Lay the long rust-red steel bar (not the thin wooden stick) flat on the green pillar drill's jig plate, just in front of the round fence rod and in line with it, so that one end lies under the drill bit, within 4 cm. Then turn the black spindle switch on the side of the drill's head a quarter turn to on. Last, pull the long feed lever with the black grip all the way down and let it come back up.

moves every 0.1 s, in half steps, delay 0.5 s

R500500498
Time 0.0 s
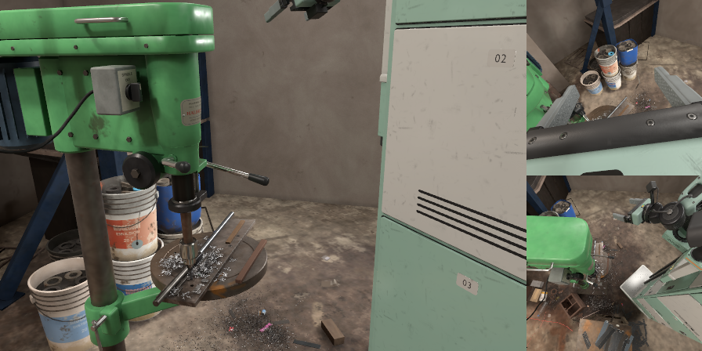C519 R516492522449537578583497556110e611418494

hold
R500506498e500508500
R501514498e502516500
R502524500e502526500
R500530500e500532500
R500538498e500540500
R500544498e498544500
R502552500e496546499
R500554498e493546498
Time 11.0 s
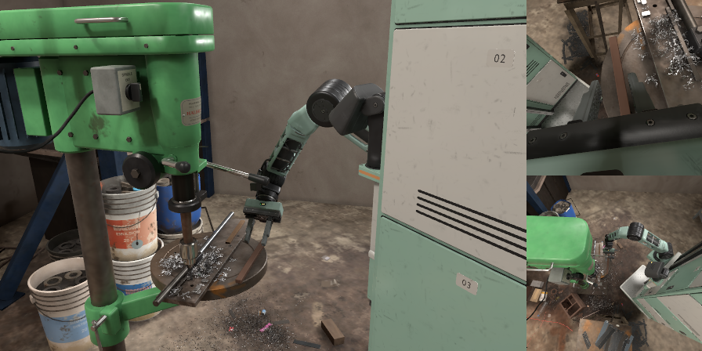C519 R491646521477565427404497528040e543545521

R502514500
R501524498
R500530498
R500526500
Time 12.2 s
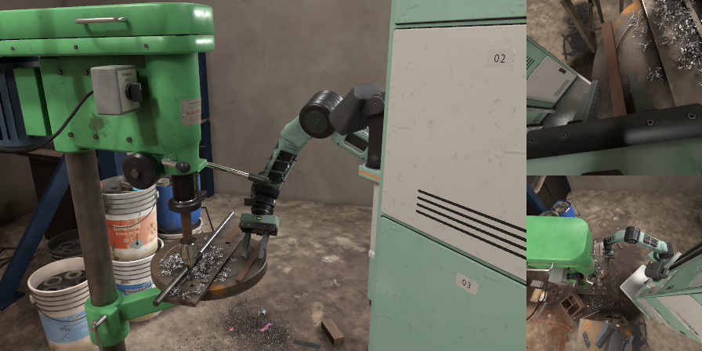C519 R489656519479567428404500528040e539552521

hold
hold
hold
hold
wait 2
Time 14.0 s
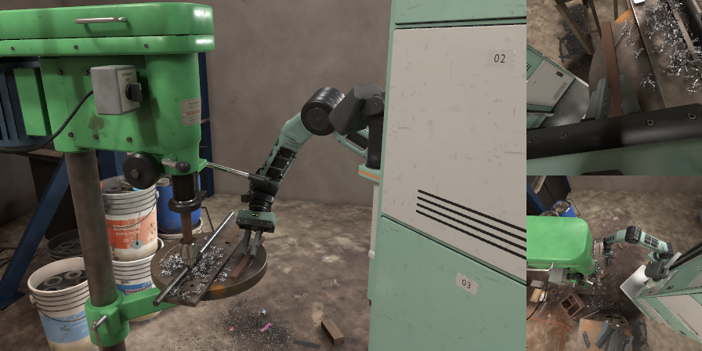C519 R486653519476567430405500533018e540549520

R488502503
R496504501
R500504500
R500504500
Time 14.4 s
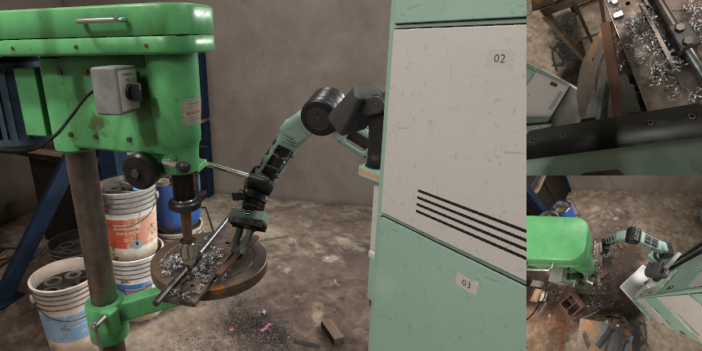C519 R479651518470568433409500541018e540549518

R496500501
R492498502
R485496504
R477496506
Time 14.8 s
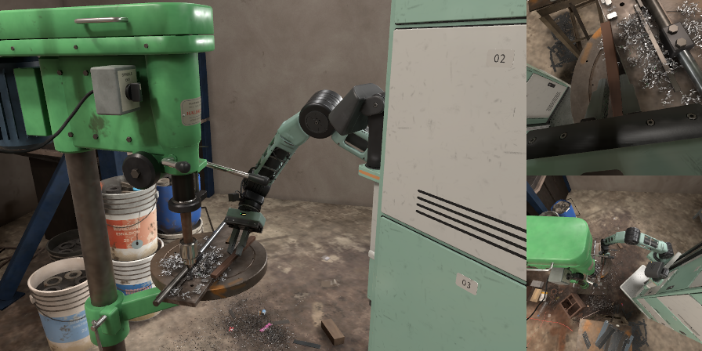C519 R476652518470568433409500542018e539551518

R473498507498498500500
R471498507
R471496509499498502500
R473496507
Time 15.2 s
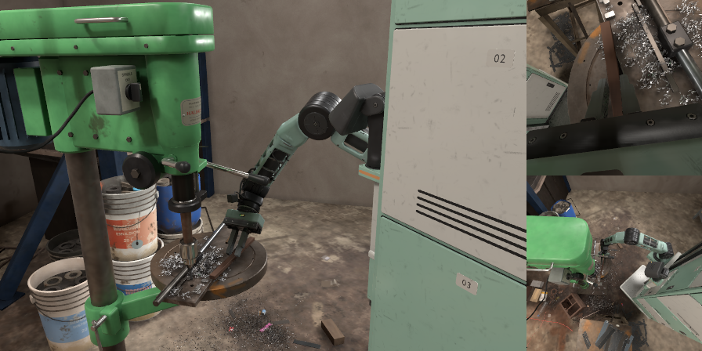C519 R475653519470568433409500541018e538552519

R482496501
R489496490500498500500
R493496479
R491496473
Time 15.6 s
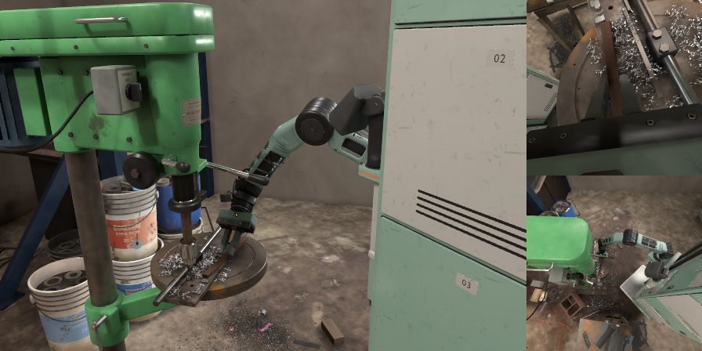C519 R469653520470567432409501540018e536556520

R490496470
R491496473500498500500
R495496481
hold
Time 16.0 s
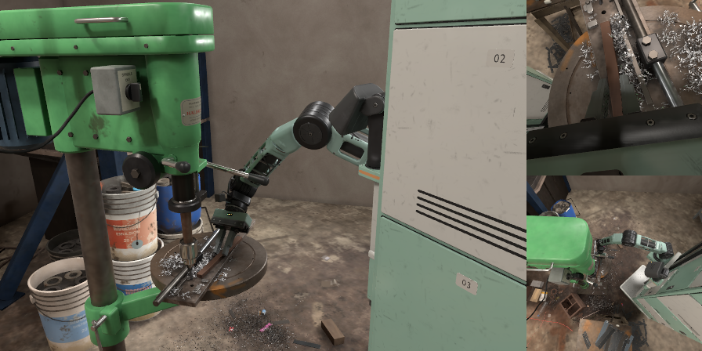C519 R466653520471567432408500539018e535559520

hold
R502496500
hold
hold
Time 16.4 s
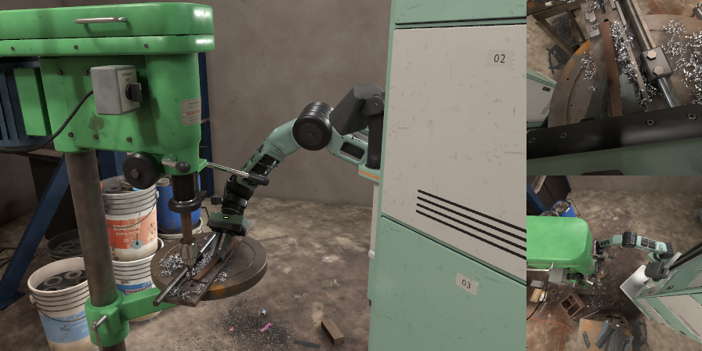C519 R464653515472567432408500539018e534559517

hold
hold
hold
hold
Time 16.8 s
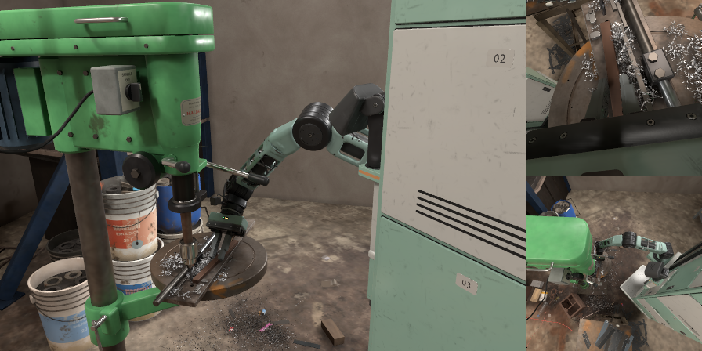C519 R464653514472567431408500538018e534559517

R499496496
R498496490
R497498486
R498496486
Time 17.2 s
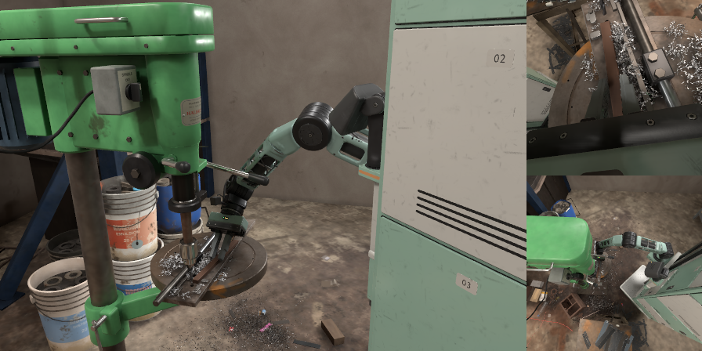C519 R464653514472567431408500538018e534559517

R497496486
R497496486500498500500
R494498491500496500500
R493496496500492500500
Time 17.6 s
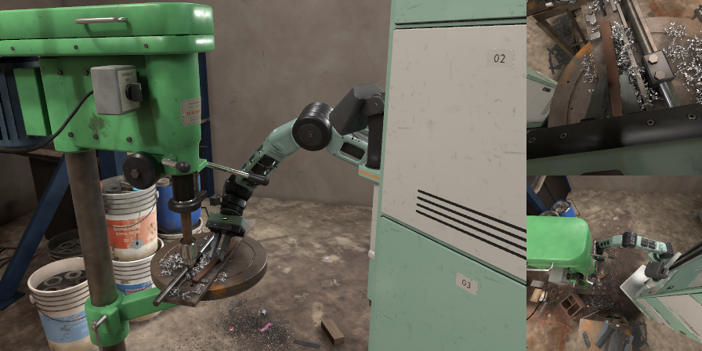C519 R463653513472567431408500538018e534559517

R491496498498490500500
R491496498500490502500
R491498498500492502500
R491496496500492500500
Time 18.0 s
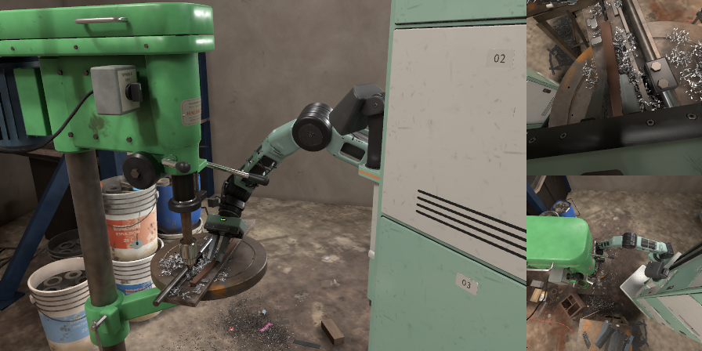C519 R462653511472567431407500538018e534559515

R494496493
R498496490
hold
hold
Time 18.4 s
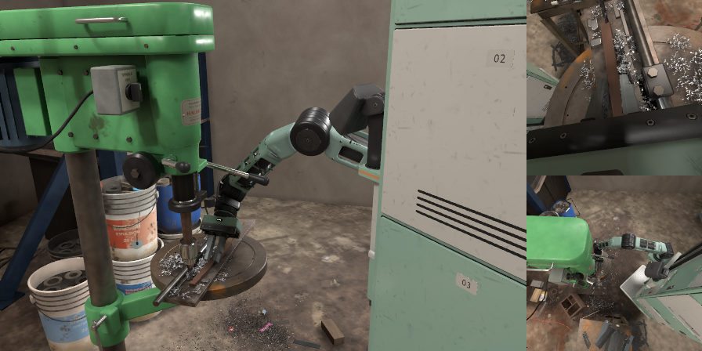C519 R460653510476567430405500532018e532562516

hold
hold
R500498500500500500510
R500498500500500500506
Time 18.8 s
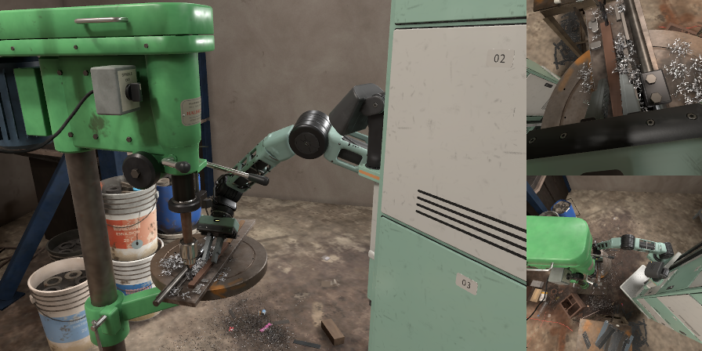C519 R459653509479567429404500529018e531564516

hold
R502498500
hold
hold
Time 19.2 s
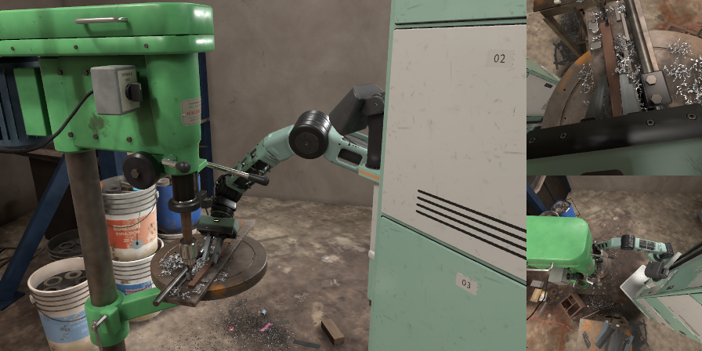C519 R459653509479567429404500529018e531564515

hold
hold
hold
hold
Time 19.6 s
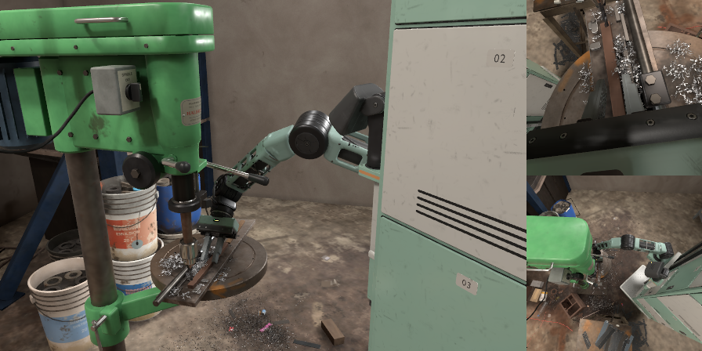C519 R459653509479567429404500529024e531564516

R503492503
R506486509
R513472517
R522462523500502500500
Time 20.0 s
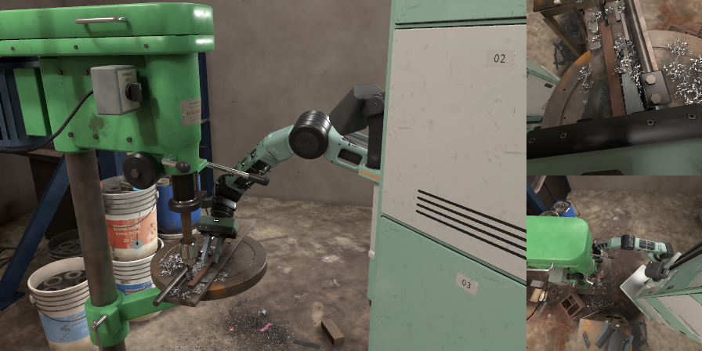C519 R459653509479567429404500529024e531564516

R542452526500504500500e525450500
R564450523498506499500e534436495
R585446515497508497500
R597446506497510495500
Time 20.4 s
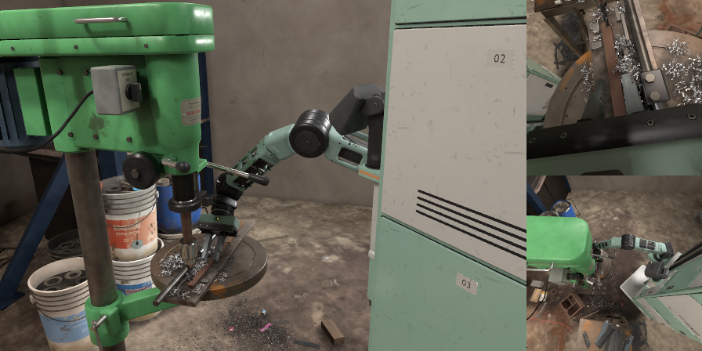C519 R460651510479567429404501529024e532563516

R602442496495512495500
R604440486495512497500
R602438478495512497500
R599436468495514497503
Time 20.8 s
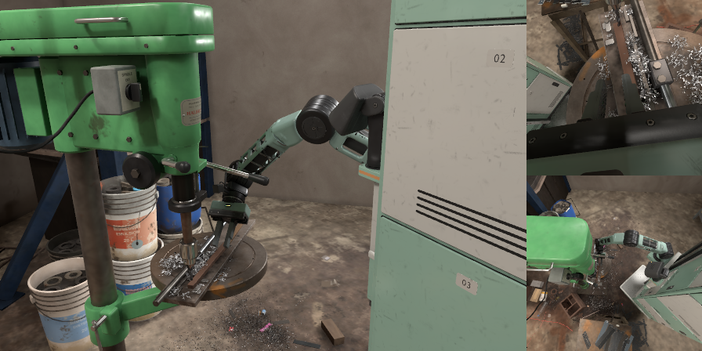C519 R469643515477566429405501532024e536554516

R592434458493514498500
R587434451493514498500
R578430443493516498500
R568428437493518498500
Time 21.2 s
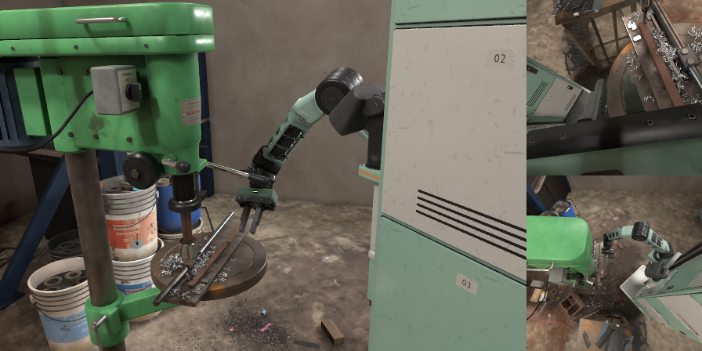C519 R489631514472565429409504540024e549537514

R552424429494518500500
R534422425496520499500
R507418424498522500500
R483418426500524500500
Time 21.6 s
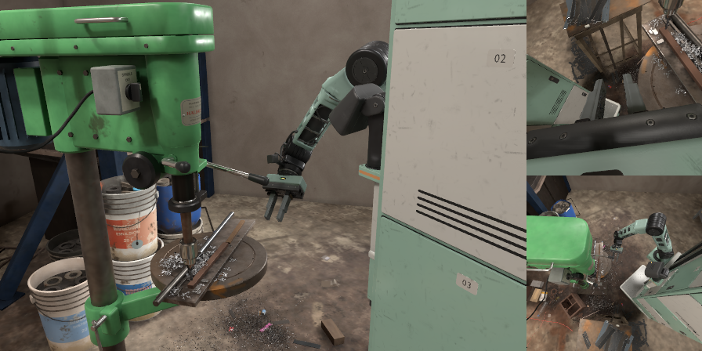C519 R507619506465562430413507549027e566520509

R457420430502526501500
R440422435503526505500
R428422438504526507500
R423424441504526509500
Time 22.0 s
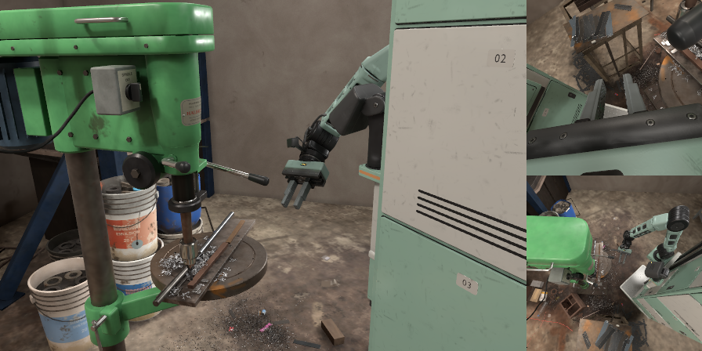C519 R516604492456560433421510561027e590509502

R420424444503526512500
R418424445502528516500
R418424445501528518500
R420422444499530519500
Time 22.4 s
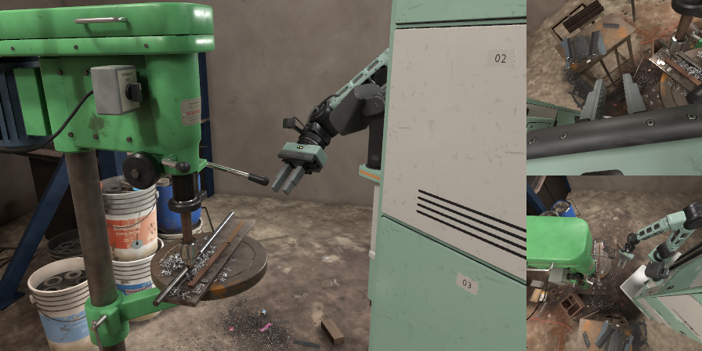C519 R507588479444560443433507574027e608505498

R423424448497532519500
R425424449495532522503
R428424454496532524500
R434428461496534524500
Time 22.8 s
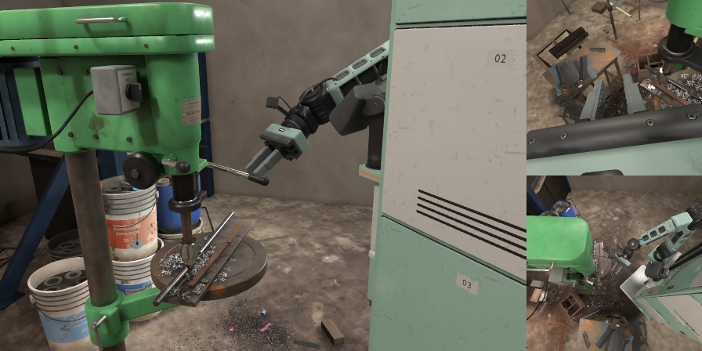C519 R491573468430556456447500585027e610505496

R440430468496534524500
R446434475496534524500
R455438485496534526500
R462444489498536525500e464512464
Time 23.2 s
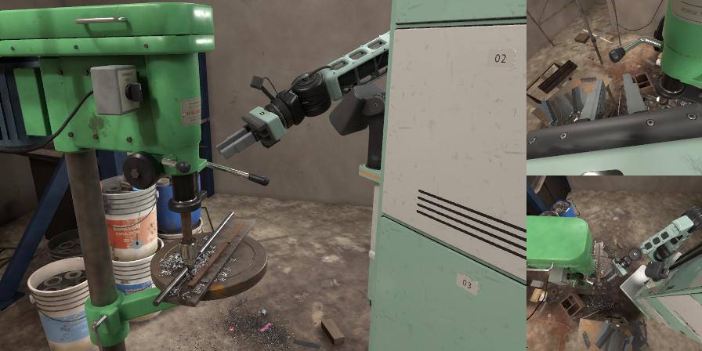C519 R476558458415544471466497594027e605505493

R468450498498536523500
R475456500499532521500
R485472506500522515500
R494488501e485506498
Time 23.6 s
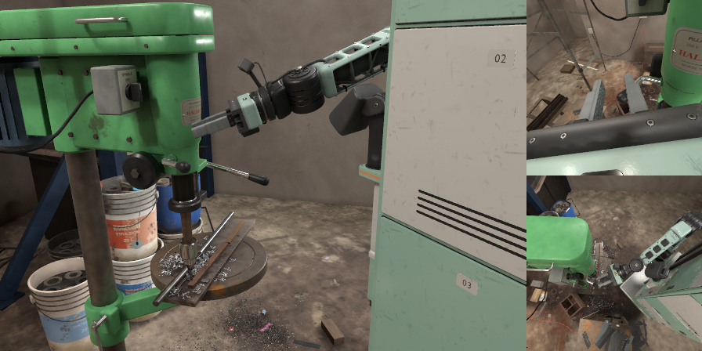C519 R464545452405529491489496599030e598507489

Re490502511
R499494502501506504500
R494480508501518510500
R492470510502528514500
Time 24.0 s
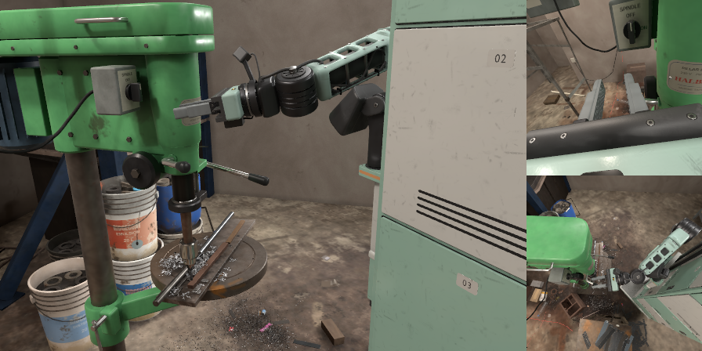C519 R458536452402515513513497599030e591509482

R493468514500532516500
R497472511502528514500
R499480511501520510500
R500488506501512506500
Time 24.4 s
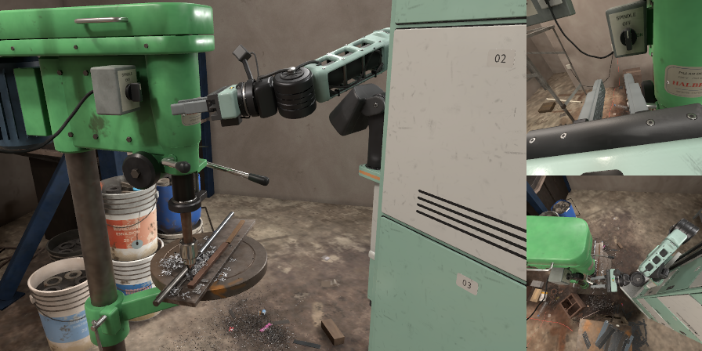C519 R458534452402512518518497598030e588510483

R501496504
hold
hold
hold
